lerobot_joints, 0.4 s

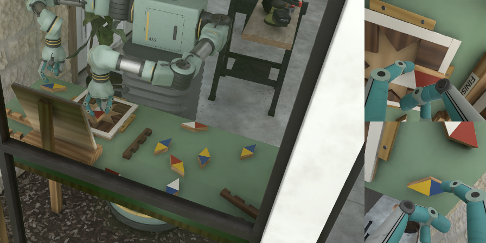R joints 100 83 -105 133 -125 104 -66, 303 -387 65, 0 0 -100, -11 -99 0, 53, tips 0 28 102, 33 19 147, -32 19 146. L joints 81 -4 -81 78 -141 121 83, 460 -109 67, 0 0 -100, 73 69 0, 43, tips 0 -29 102, 26 -15 147, -27 -14 147. Torso joints 308. Base. Camera 1637 435 989, -80 -16 -58, -27 95 12
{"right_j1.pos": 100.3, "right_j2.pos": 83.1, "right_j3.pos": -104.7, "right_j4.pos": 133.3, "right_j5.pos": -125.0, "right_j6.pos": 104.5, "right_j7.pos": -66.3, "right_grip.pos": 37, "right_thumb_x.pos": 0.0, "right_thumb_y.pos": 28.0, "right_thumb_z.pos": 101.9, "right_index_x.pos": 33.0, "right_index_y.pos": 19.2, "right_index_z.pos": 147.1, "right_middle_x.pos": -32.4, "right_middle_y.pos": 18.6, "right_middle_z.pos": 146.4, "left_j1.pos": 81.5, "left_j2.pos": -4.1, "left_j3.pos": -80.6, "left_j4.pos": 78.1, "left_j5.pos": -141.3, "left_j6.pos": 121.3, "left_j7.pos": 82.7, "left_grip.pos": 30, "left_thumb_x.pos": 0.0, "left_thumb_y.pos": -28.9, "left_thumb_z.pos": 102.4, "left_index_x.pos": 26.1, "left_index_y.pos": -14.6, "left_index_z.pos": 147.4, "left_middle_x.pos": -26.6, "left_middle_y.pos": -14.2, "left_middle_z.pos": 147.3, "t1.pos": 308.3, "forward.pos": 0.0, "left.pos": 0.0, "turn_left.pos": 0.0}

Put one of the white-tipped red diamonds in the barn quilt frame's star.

{"right_j1.pos": 100.4, "right_j2.pos": 83.1, "right_j3.pos": -104.7, "right_j4.pos": 133.3, "right_j5.pos": -125.0, "right_j6.pos": 104.5, "right_j7.pos": -66.3, "right_grip.pos": 37, "right_thumb_x.pos": 0.0, "right_thumb_y.pos": 28.0, "right_thumb_z.pos": 102.0, "right_index_x.pos": 33.3, "right_index_y.pos": 19.2, "right_index_z.pos": 147.3, "right_middle_x.pos": -32.5, "right_middle_y.pos": 18.6, "right_middle_z.pos": 146.3, "left_j1.pos": 82.0, "left_j2.pos": -6.3, "left_j3.pos": -81.9, "left_j4.pos": 75.7, "left_j5.pos": -139.8, "left_j6.pos": 119.3, "left_j7.pos": 86.7, "left_grip.pos": 20, "left_thumb_x.pos": 0.0, "left_thumb_y.pos": -28.3, "left_thumb_z.pos": 102.1, "left_index_x.pos": 11.7, "left_index_y.pos": -13.1, "left_index_z.pos": 142.9, "left_middle_x.pos": -13.1, "left_middle_y.pos": -12.1, "left_middle_z.pos": 143.4, "t1.pos": 308.1, "forward.pos": 0.0, "left.pos": 0.0, "turn_left.pos": 0.0}
